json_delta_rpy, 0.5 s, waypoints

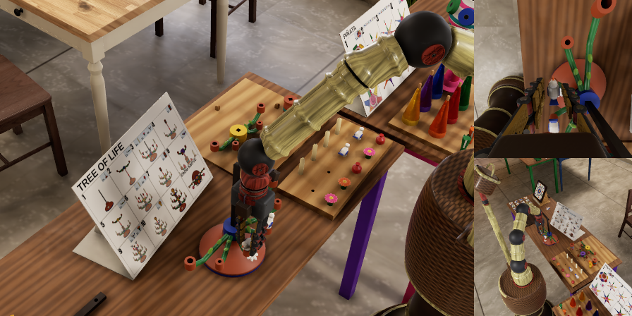R 382 533 139, 0 2 -100, 98 18 0, 32. Base. Camera -284 1311 1387, 49 -53 -69, -71 -71 4

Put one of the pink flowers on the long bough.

{"arm": {"position": {"x": -0.4, "y": -18.8, "z": 61.0}, "rotation": {"roll": -0.6, "pitch": -0.1, "yaw": 0.5}}, "base": {"forward": 0.4, "left": 0.4, "turn_left": 0.0}}
